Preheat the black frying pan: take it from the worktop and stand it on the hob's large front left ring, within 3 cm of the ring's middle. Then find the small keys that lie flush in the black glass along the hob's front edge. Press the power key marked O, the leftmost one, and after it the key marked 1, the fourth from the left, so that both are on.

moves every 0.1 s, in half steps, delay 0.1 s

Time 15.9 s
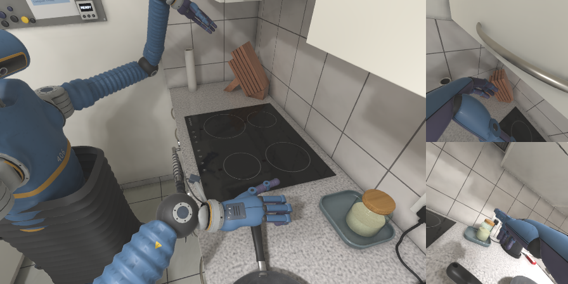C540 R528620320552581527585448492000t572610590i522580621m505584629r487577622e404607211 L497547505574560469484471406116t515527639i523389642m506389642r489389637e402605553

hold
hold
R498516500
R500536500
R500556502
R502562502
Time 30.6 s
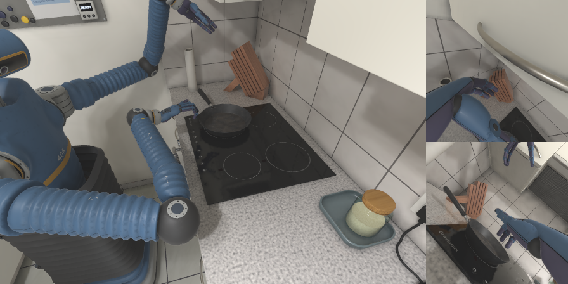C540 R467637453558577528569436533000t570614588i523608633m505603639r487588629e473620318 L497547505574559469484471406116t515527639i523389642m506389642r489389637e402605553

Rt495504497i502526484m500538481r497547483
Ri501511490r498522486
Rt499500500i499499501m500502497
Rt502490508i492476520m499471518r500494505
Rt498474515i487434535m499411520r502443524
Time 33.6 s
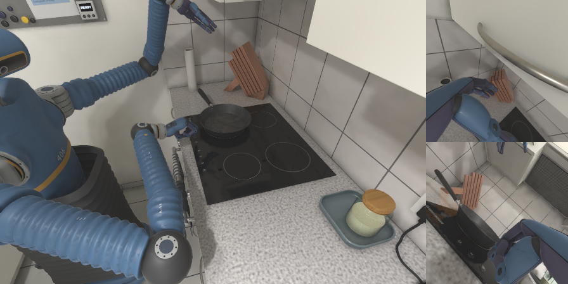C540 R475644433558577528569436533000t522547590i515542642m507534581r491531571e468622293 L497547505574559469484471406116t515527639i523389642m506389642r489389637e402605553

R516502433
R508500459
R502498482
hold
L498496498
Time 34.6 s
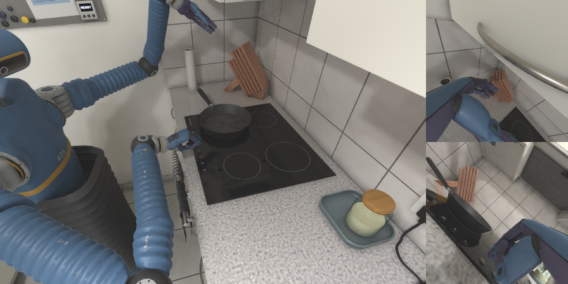C540 R479646419558577528569436533000t522547590i515542642m507534581r491531571e462622275 L497547505574559469484471406116t515527639i523389642m506389642r489389637e402605553

R498520498e498510500
R498518498
R498510498
R498506498
R500496498
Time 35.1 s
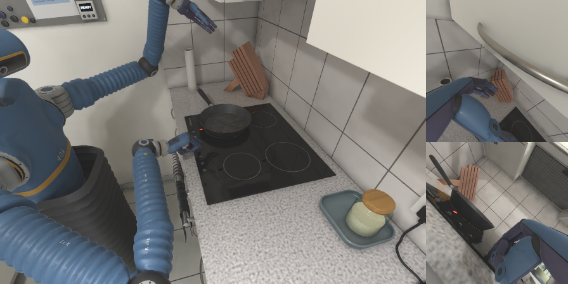C540 R479650419558576528569435533000t522547590i515543643m507534581r491531571e462625275 L497547505574559469484471406116t515527639i523389642m506389642r489389637e402605553

R502480498
R502454500i500498499e506474503
R498428498e506458503
R496412498e508446503 L494494497
R496402498e508442505
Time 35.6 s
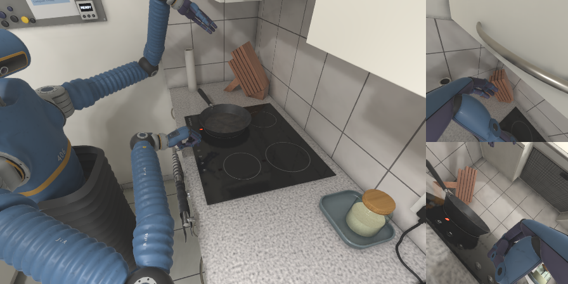C540 R479640419558577528569436533000t522547590i515541642m507534581r491531571e463620275 L497547505574559469484471406116t515527639i523389642m506389642r489389637e402605553

R498404498i500501500e506444505
R500404498e504446504
R498420498e502456504
R496440498e502472504
R498460498e500480502
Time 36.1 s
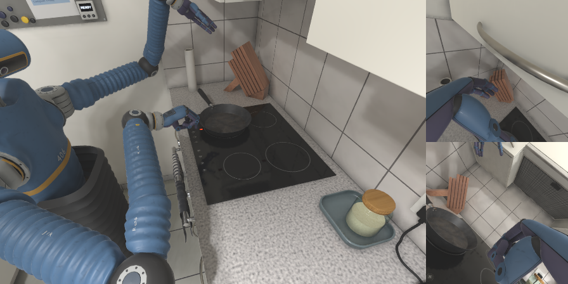C540 R479618419558577528569436533000t522547590i516542642m507534581r491531571e464605276 L497547505574559469484471406116t515527639i523389642m506389642r489389637e402605553

Re500494500
R500492498
hold
hold
Rt500500502i499504501
Rt499497522i498520505m499500510r500500506
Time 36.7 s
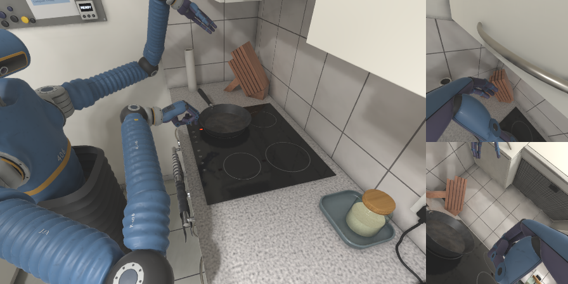C540 R479615419558577528569436533000t522547590i516542642m507534581r491531571e464602276 L497547505574559469484471406116t515527639i523389642m506389642r489389637e402605553

Rt496474546i499542505m498515538r499505531
Rt494444545i503553500m497548555r497530557
Rt495434522i506539497m498571543r495571555
Rt497457502i508526495m500548518r499564530
Rt499482496m503526501r502537506
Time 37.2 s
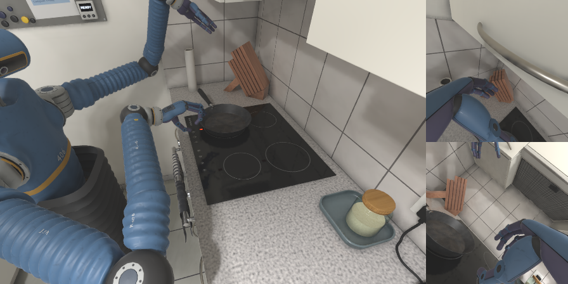C540 R479615419558577528569436533082t516493643i518599645m503582640r488565632e464602276 L497547505574559469484471406116t515527639i523389642m506389642r489389637e402605553

Rt500494498m502511500r502518499
hold
Rr500507499
Rm500501500
hold
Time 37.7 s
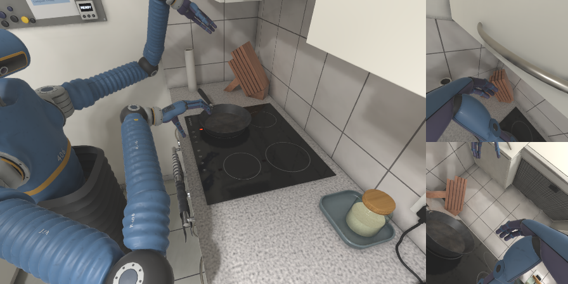C540 R479615419558577528569436533116t515473639i523611642m506610642r489611638e464602276 L497547505574559469484471406116t515527639i523389642m506389642r489389637e402605553

hold
hold
hold
hold
hold
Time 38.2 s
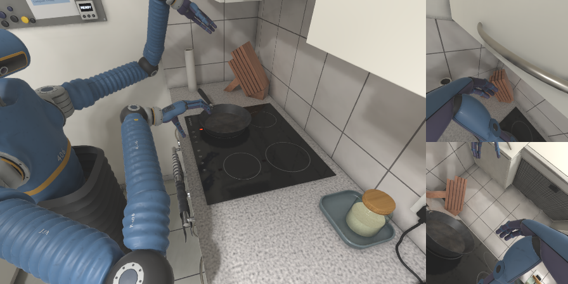C540 R479615419558577528569436533116t515473639i523611642m506611642r489612637e464602276 L497547505574559469484471406116t515527639i523389642m506389642r489389637e402605553

hold
hold
hold
hold
hold
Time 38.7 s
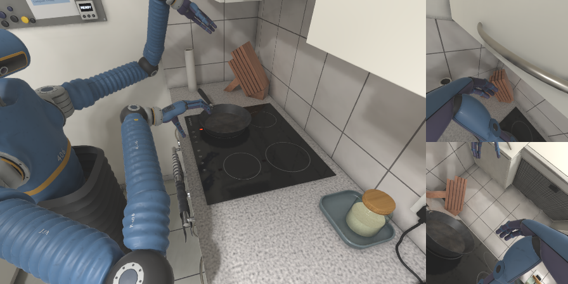C540 R479615419558577528569436533116t515473639i523611642m506611642r489612637e464602276 L497547505574559469484471406116t515527639i523389642m506389642r489389637e402605553

done
